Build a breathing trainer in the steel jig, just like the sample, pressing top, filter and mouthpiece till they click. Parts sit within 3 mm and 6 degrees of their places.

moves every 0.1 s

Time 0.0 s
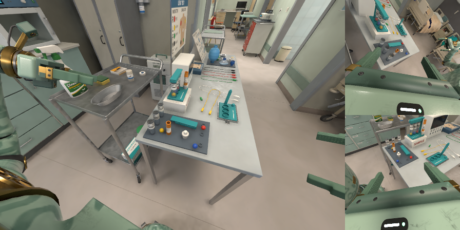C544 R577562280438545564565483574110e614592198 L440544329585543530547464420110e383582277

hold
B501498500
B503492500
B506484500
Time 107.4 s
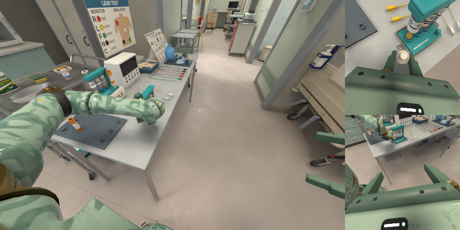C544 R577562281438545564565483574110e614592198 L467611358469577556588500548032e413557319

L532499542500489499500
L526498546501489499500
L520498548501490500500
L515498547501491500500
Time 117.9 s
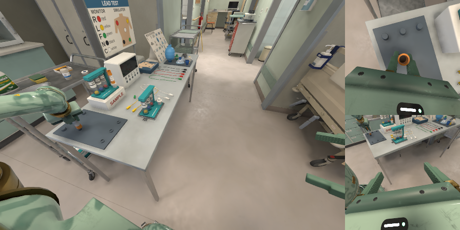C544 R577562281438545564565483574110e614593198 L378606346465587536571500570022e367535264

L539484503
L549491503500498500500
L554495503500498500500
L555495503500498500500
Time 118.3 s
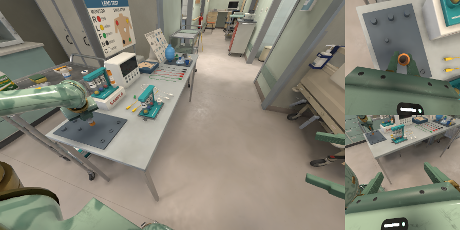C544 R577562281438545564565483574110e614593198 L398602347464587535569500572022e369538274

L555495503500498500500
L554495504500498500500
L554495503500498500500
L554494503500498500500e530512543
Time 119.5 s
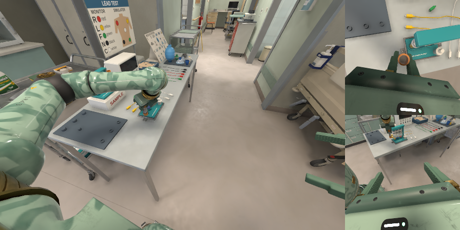C544 R577562281438545564565483574110e614593198 L464596360461587531563501578022e414547321

L535495540500498500500
L530494544
L526495547501499499500
L524496548502499499500
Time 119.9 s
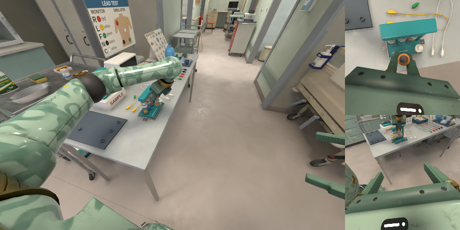C544 R577562281438545564565483574110e614593198 L477594379460587529560501580022e434548326

L521499545
L518502539502500500500
L510508524
L503511511
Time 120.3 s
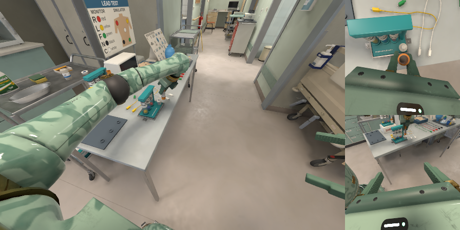C544 R577563281438545564565483574110e613593198 L484596392460587529560501580022e453550326

L499509504
hold
hold
hold
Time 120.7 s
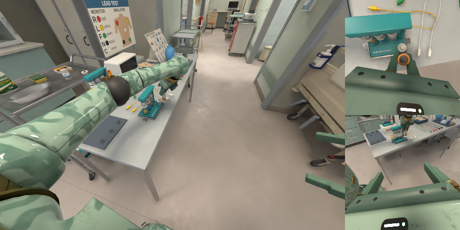C544 R577562281438545564565483574110e614593198 L484598393460587530560500580022e454551326

L495500503
L490501506
L486502510500499500500
L484502511
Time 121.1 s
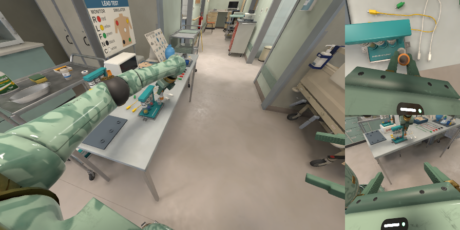C544 R577562281438545564565483574110e614593198 L480599396460587529559500581022e453551326

L486502510
L488501508
L493502504
L498502502
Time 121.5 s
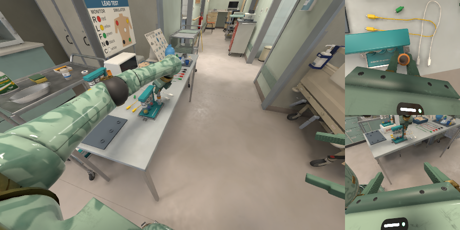C544 R577562281438545564565483574110e614593198 L476600399460587530559500581022e452551326

L500504500
L500504499
hold
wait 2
L500501500
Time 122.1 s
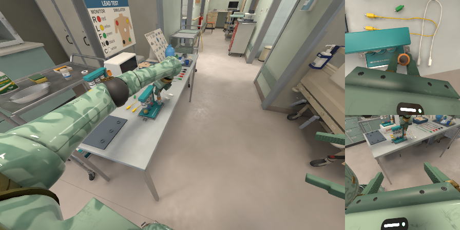C544 R577562281438545564565483574110e614593198 L476601399460587530559500580022e452552326

L500503500
L500505500
L500507500
L499508500
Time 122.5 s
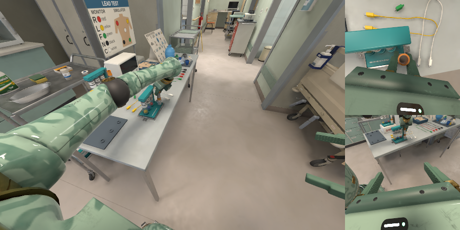C544 R577562281438545564565483574110e614593198 L476603399460587530559500581022e453552326

L499508500
L499509500
L499511500
L500512500
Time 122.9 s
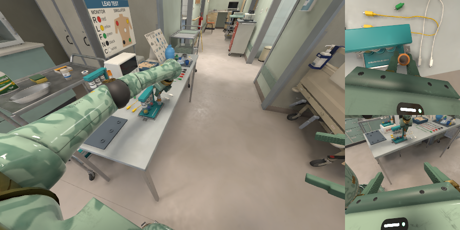C544 R577563281438545564565483574110e614593199 L476604399460586530559500581022e453553326

L500512499
L499514499
L499517500
L500502501500500500500
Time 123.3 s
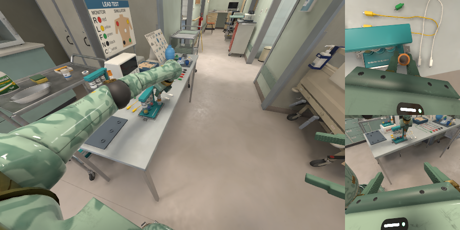C544 R577563281438545565565483574110e613593199 L476604400459586531559499581022e454554326

L499502500499500500500
L499502501
L499502500
hold
